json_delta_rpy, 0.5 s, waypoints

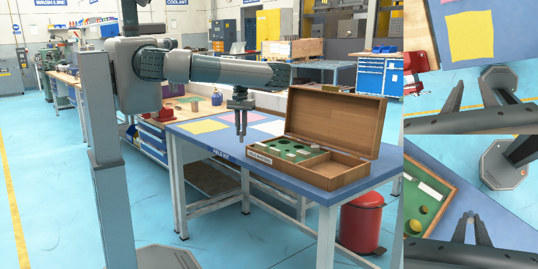R 516 -57 89, 0 0 -100, -56 83 0, 19. L 360 440 248, 0 0 -100, 15 -99 0, 41. Base. Camera -264 -1387 566, 38 88 -30, 91 -41 -5

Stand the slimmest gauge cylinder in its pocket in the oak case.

{"right": {"position": {"x": 35.6, "y": -68.5, "z": 57.6}, "rotation": {"roll": -0.1, "pitch": -0.1, "yaw": 5.6}, "grip": 0.01}, "left": {"position": {"x": -0.1, "y": 0.1, "z": 0.0}}}
